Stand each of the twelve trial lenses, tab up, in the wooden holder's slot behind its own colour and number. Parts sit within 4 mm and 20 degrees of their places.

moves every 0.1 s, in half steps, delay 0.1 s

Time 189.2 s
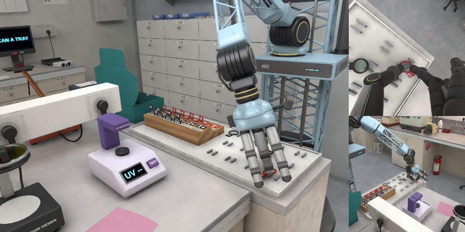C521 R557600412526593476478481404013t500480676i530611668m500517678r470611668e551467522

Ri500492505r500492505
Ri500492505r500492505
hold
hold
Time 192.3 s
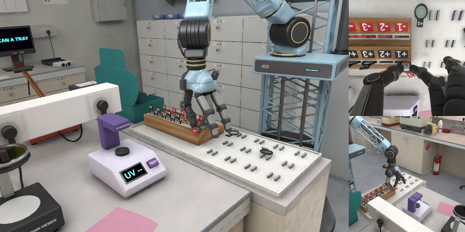C521 R516588464500600500564500424013t500480676i530599674m500517678r470600674e548451551

R502508501i500501499r500501500
Rt500502499i500507496m500496498r500507496
R500502500t500497499i500516490m500502499r500516490
Rt500494500i500516490m500507500r500520486
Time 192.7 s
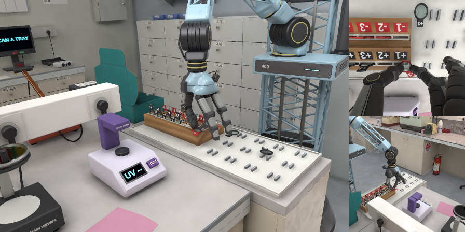C521 R516590464500600500564500424013t500480676i530601673m500517678r470601673e547452551

Rt500494500i500516489m500508500
Ri500512490r500512491
Ri500509493m500502500
hold
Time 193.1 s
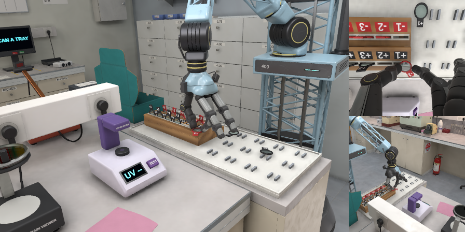C521 R516590464500600500564500424025t500475676i530620661m500524678r470621660e547452551

hold
R500492500
R500484500500502500500
R500480500504516498500
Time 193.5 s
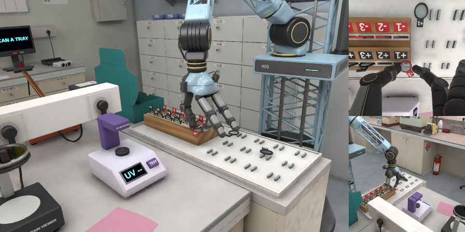C521 R516589464500600500564500423027t500474676i530625657m500524678r470625657e548451551

R500480497511534499500
R498484490517554498500
R496486486522568502500e519508444
R494490488525574504500
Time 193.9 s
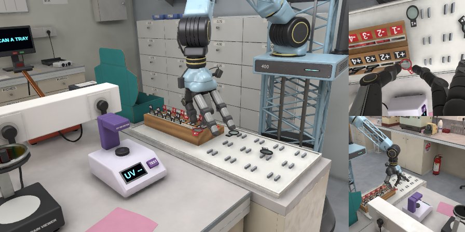C521 R516585463502600508540507408027t500474676i530625657m500524678r470625657e552451543

R496492486525574507500
R497496485525574510500
R497498485526574513500
R496500486526572516500
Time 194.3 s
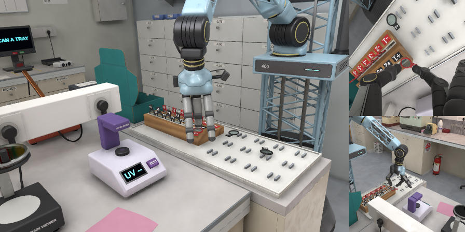C521 R515584461505597524486525404027t500474676i530625657m500524678r470625657e556455529

R497502487526570518500
R497504487528570523500e517542434
R496506486528570525500
R496508486529568528500
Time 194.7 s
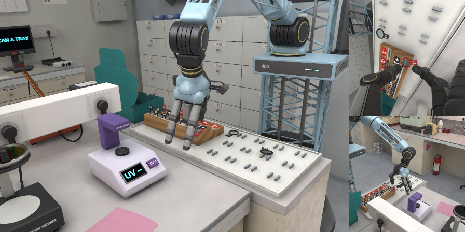C521 R514584458508592539437535431027t500474676i530625657m500524678r470625657e560464515

R496508489530566529500
R497510487531564532500
R494514488531562535500
R496516489530560537500
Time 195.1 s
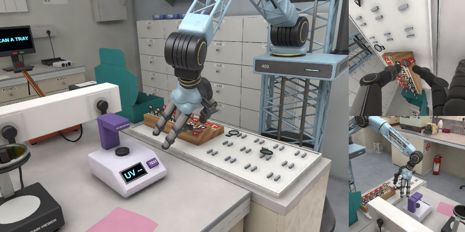C521 R514585456511585552409530470027t500474676i530625657m500524678r470625657e563472505

R498518490527554537500
R498518493525544533500
R497518495520534526500
R498520496513522518500
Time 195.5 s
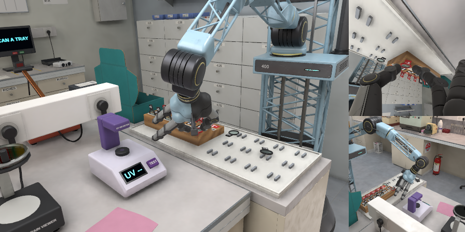C521 R513589454513575564401504516027t500474676i530625657m500524678r470625657e567488493

R499516502507512511500
R502510501
R499504502502502501500
hold
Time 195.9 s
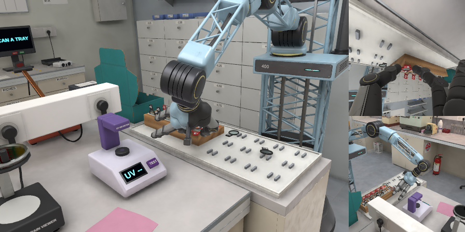C521 R513592454513573567403496524027t500474676i530625657m500524678r470625657e567492491

hold
hold
R509500502500482500500e512478502
R516504503500464500500
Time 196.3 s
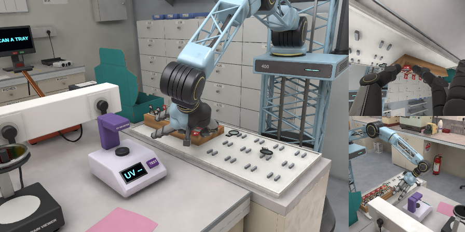C521 R513592454514573567403496524027t500474676i530625657m500524678r470625657e567492491

R524504502498450499500
R522502502500450500500
R514504501500466500500
R504506501
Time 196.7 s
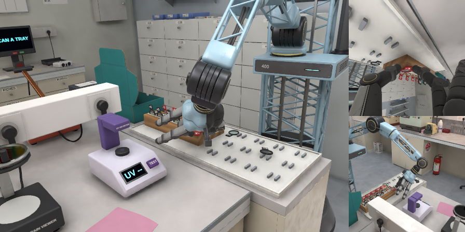C521 R516593454493573568400496494027t500474676i530625657m500524678r470625657e575482490

hold
Rt500502500m500499500
R500500500t500505500m500495500
hold
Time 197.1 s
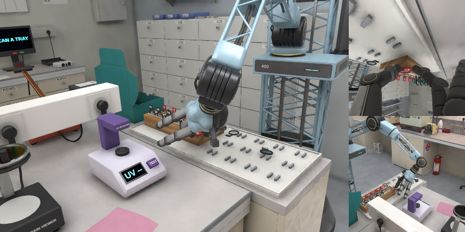C521 R516593455489573568401496488026t500474676i530625657m500524678r470625657e576481490

Rt500505500m500495500
Rt500505500m500495500
Rt500505500m500495500
Rt500501500m500499500
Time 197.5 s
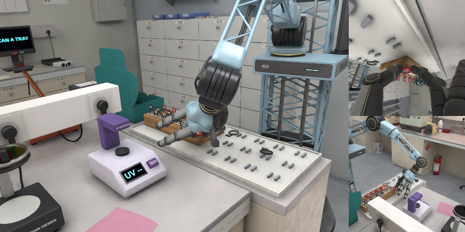C521 R517594455490573568401496489016t500479676i530625657m500519678r470625657e576481490

Rt500503499i500499501m500494498r500498502
Rt500505497i500495504m500490495r500494505
Rt500507497i500491508m500488495r500493506
Rr500492506
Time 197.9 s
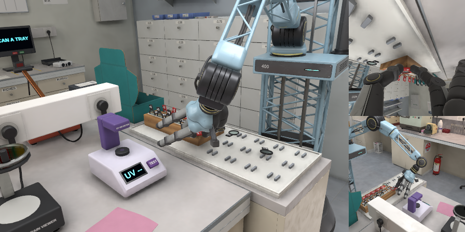C521 R517594454490573568401496489014t500480676i530623658m500517678r470623658e576481490

R502492501t500508497i500492506m500489496r500492506
R502480501497500500500i500492506r500492506
R502468507488504506500i500492506r500492505
R507462513474508510500i500492505r500492505
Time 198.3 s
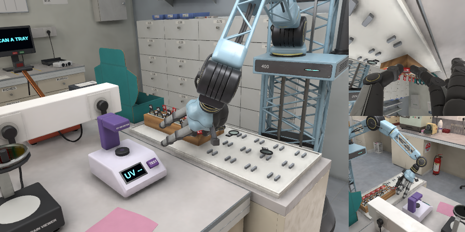C521 R517592455489573567401496489013t500480676i530613666m500517677r470613666e577479491

R511462522464512512500i500495503r500492505
R514468524457516515500i500498501r500492505
R513474526455516515500i500496502r500492505
R516476528452518515500
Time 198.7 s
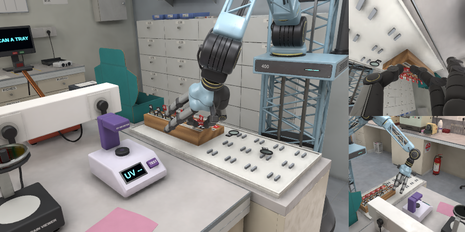C521 R518586458487586550401486498013t500480676i530606671m500517677r470604672e581460502

R518478532451520517500
R518480535448522517500i500496502r500499500e532408595
R521484535447524519500e534416594
R520486536448524520500i500496502
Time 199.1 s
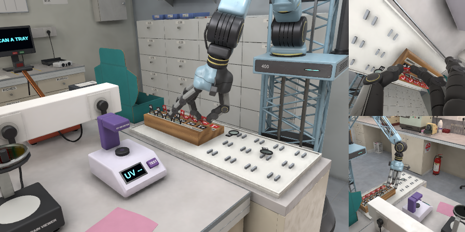C521 R522581464478596516406475522013t500480676i530601674m500517677r470598675e590435524

R517490529458520517500i500496502r500498501
R513496518469514513500
R507500513478510511500
R507500513482508509500
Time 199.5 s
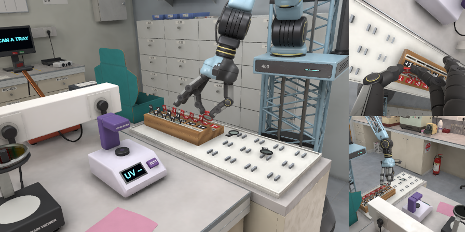C521 R525580469467594493413473541013t500480676i530598675m500517677r470597676e599427531

R510498513482508509500
R510498513482510509500
R507498513484510510500
R507500513485508509500
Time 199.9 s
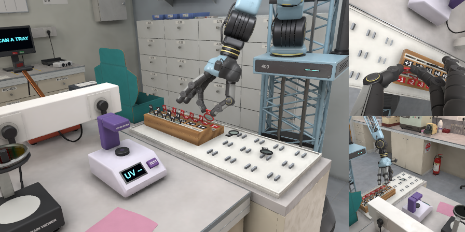C521 R527580471461591484417473549013t500480675i530597676m500517677r470596676e606425530

R507502511485508509500
R505502509487508510500
R507502508488508508500
R507502511488506508500
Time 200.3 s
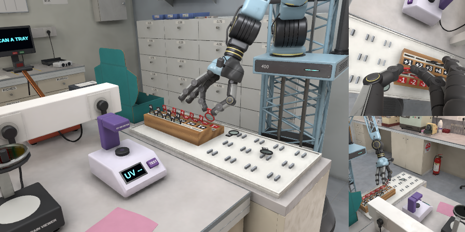C521 R528580474455586477422474557013t500480675i530597676m500517677r470596676e617426524

R503502513487508510500
R504500511487508510500
R507500508487508510500
R504504514483510512500
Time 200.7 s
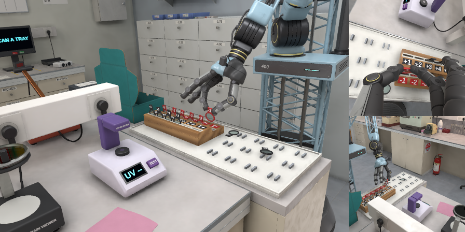C521 R529580476448580471427475564013t500480675i530597676m500517677r470596676e630430515

R509512520475512518500
R512516517474512520500
R507518513480510515500
R501516511489506507500
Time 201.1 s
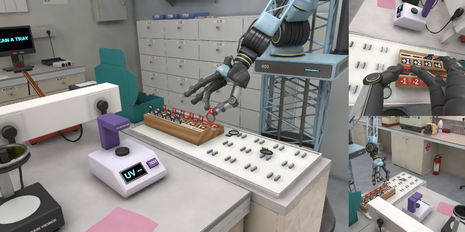C521 R531583478437569464435478573013t500480675i530597676m500517677r470596676e641441502

hold
R502504501499500502500
hold
hold
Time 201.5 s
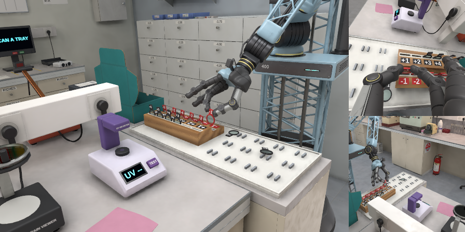C521 R531584479435566463436480574013t500480675i530597676m500517677r470596676e642443500

hold
R500512500503500503500
R499522502506500505500
R498524499506500505500
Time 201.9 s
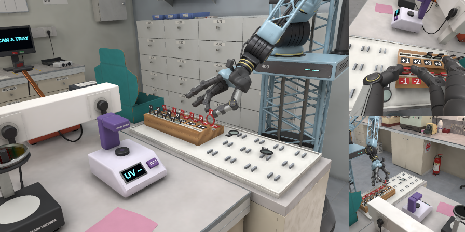C521 R531585480435566463437479574013t500480675i530597676m500517677r470596676e643444499

R500518500
R499510502
hold
hold
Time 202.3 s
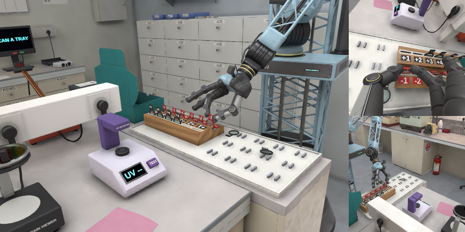C521 R531589479433566465437475574013t500480675i530597676m500517677r470596676e644450494

hold
R500506500
R500514500
R500516500
R499514502t500506498i500499500m500492498r500499500
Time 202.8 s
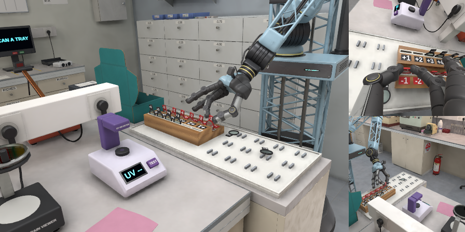C521 R531590479433565465437475574013t500480675i530597676m500517677r470596676e644451493

Rt500502499m500497499r500499500
Rt500499500i500501500m500501500r500501500
Ri500501500r500501500
Rt500499500
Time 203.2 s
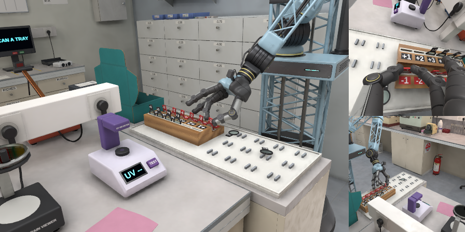C521 R531592480433566465437475574015t500480676i530596676m500518678r470596676e643452492

Rt500499500m500501500
Rt500497500m500502500
Rt500497500m500503500
Ri500501499r500501499
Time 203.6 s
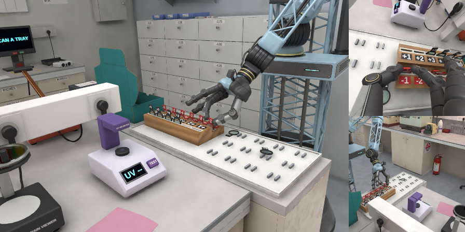C521 R531592480433566465437475574018t500478676i530597676m500519678r470597676e643452492

Ri500514492r500514492
R503498500i500516490m500501500r500521487
R507488501i500516490m500501500r500522486
R513476503502500501500i500514490r500514490e525482517
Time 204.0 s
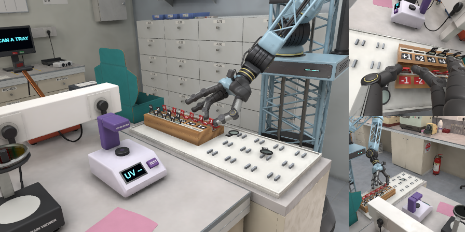C521 R531592480433566465437475574022t500476676i530607670m500522678r470607670e644452492

R517476495512492504500i500512490r500509492e539486516
R521484483525480507500t500498500i500509493m500502500r500505495e549498509
R525494472541466513500t500495500i500504496m500505500r500503497e560508502
R529496467553458517500i500505496m500504500r500505496e568514501
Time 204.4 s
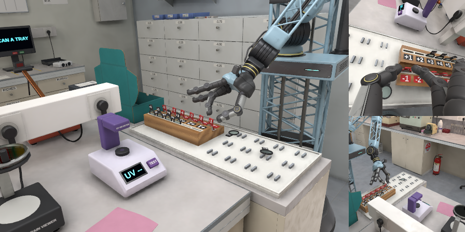C521 R535588477434567466431465563024t500475676i530621661m500523678r470620661e654450495

R532498467559452516500e562514503
R532502467560448515500
R529502467558446514500i500501499
R529504467557446512500
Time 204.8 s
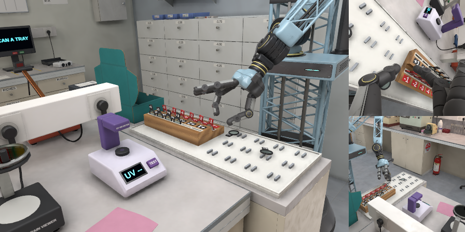C521 R541588471437573473422439515032t500471676i530625657m500526678r470624657e664452496

R530504465557444509500
R530504465553442507500
R529506467552440506500
R529508467552440503500
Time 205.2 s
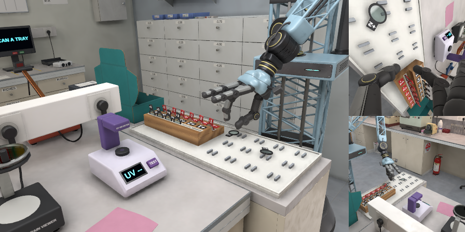C521 R547588464442578478430438465032t500471676i530625657m500526678r470625657e663448499

R528508469546444501500
R523504472538448500500
R523504475534448499500e407460536
R523504472532448498500e411468531
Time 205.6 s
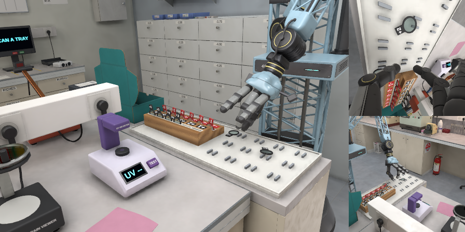C521 R552590458448584482456456422032t500471676i530625657m500526678r470625657e648439505

R521506473531450497500e419478524
R520506475529450495500e427484521
R522506476528450494500e435490517
R520506475527448496500e437494514
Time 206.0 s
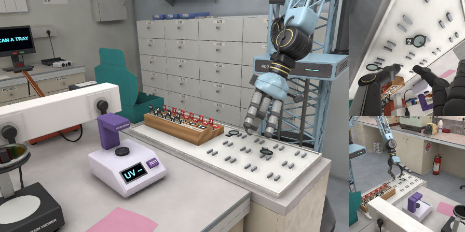C521 R557591452455588485488477403032t500471676i530625657m500526678r470625657e633434510

R519510477525448494500e430496513
R519510477523448493500
R519510477522448492500
R520510475519444492500
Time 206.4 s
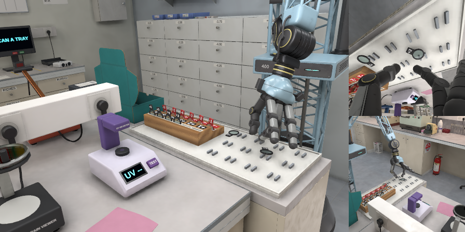C521 R562593447464592487524496403032t500471676i530625657m500526678r470625657e619433513

R520510475518442491500
R518512478518446491500
R512512482515452491500
R510514485508464493500
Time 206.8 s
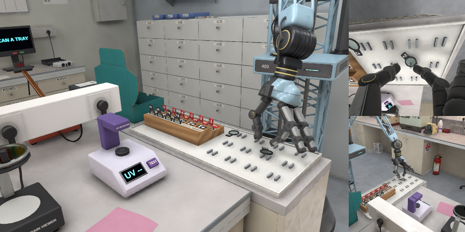C521 R566595442475596489564507423032t500471676i530625657m500526678r470625657e600436516

R506512489504478495500
R504510495
R501504498501498498500
hold
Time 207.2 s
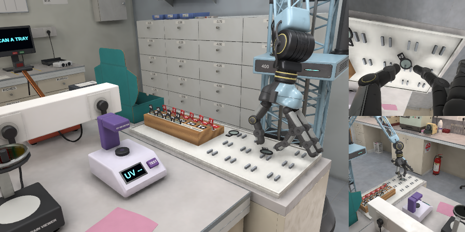C521 R567597439480597489574508433032t500471676i530625657m500526678r470625657e596438516

hold
hold
R494504501499498492500
R490506500500498484500
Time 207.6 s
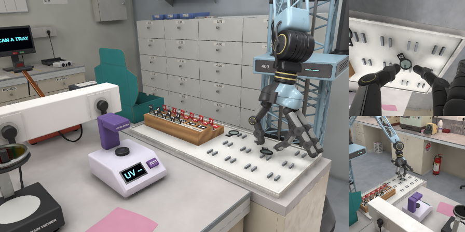C521 R567597440480597489574508433032t500471676i530625657m500526678r470625657e596438516

R487508500
R496510499499500494500
R504512498
R498512499
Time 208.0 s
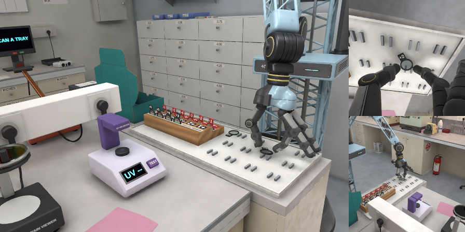C521 R566599439487599489575502434032t500471676i530625657m500526678r470625657e587441518

hold
R500504500
Rt500502500m500498500
Rt500505500m500495500
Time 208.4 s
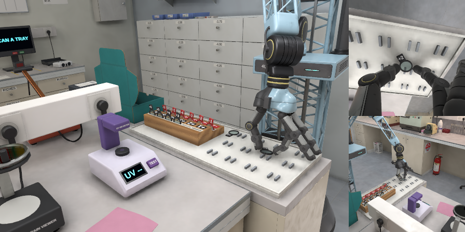C521 R566601439487599489575502434032t500471676i530625657m500526678r470625657e587441517

hold
Rt500505500m500495500
Rt500505500m500495500
Rt500501500m500499500
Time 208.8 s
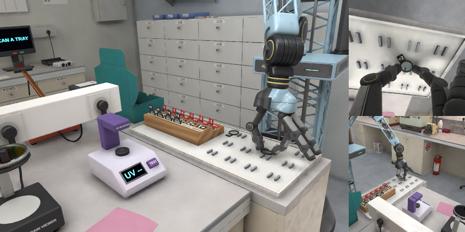C521 R566601439487599489575502434024t500475676i530625657m500522678r470625657e587441517

Rt500504499i500498501m500493498r500498501
Rt500506498i500495505m500489496r500495504
Rt500507498i500493506m500488496r500493506
Rt500507498i500492506r500492506
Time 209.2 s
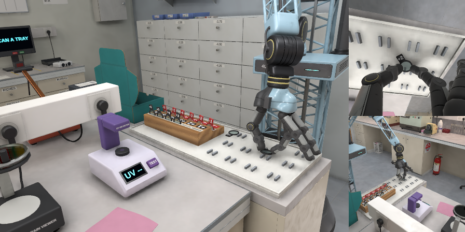C521 R566601439487599489575502434014t500479675i530621660m500517677r470621660e587441517

Ri500492506m500490497r500492506
Rt500507498i500492506m500489496r500492506
Rt500507497i500492505m500488495r500492505
Ri500492505r500492505
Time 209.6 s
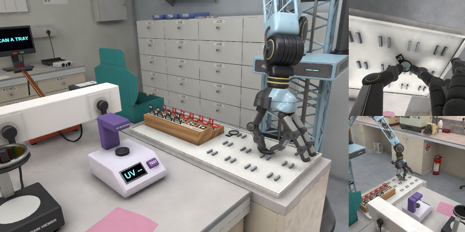C521 R566601439487599489575502434014t500479675i530613667m500517677r470613666e587441517

Ri500492505r500492505
Ri500492505r500492505
Ri500492505r500492505
R499500502t500507498m500489496r500492504
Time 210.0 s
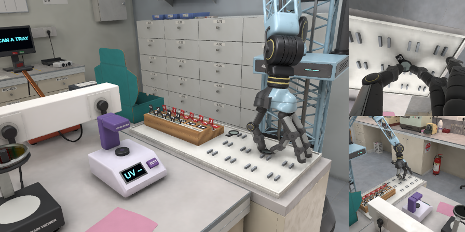C521 R566601439487599489575502434014t500479675i530603673m500517677r470603672e587441517

R499492502t500506498i500496502m500491497
R499484504500502500500t500505498m500492497
R490476510500512497500t500504499m500493498r500497501
R477474515498526496500i500499500m500494498
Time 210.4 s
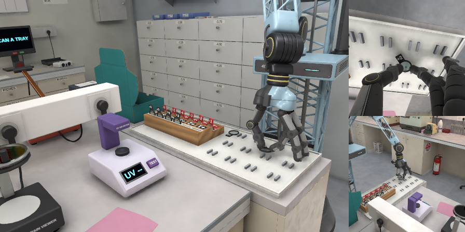C521 R566599440487599489574502433014t500479675i530597676m500517677r470596675e587440518

R458476523496548492500i500499500
R451478530496564489500t500504499i500499500m500495498
R445480533497572487500r500501499
R446482536497574487500t500503499i500501500r500502499
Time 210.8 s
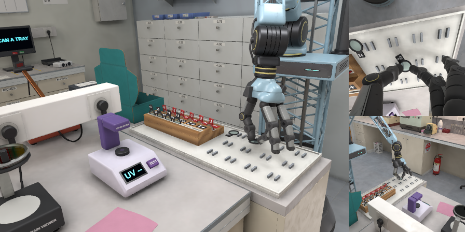C521 R556593446490599491539496408014t500479676i530596676m500516677r470594676e586437524

R446486536498574490500i500501499m500496498r500503499
R444486535498574490500i500502499r500503499
R445486533499574492500
R444488535499574492500i500502499r500501499
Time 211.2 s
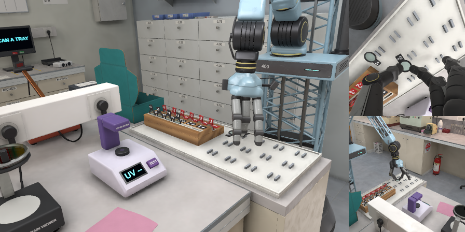C521 R546591453493599493492493401014t500479675i530597675m500516677r470598675e585436526

R444490535499572492500
R444490535501574493500
R447490534501574493500
R451492532501574493500
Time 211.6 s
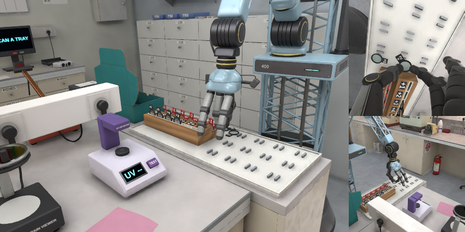C521 R535588460496600496441494419014t500479675i530599674m500516677r470598674e585435527

R451494532502572494500
R453496529502566494500
R463500524503556497500i500501500r500501500
R471502520503546497500
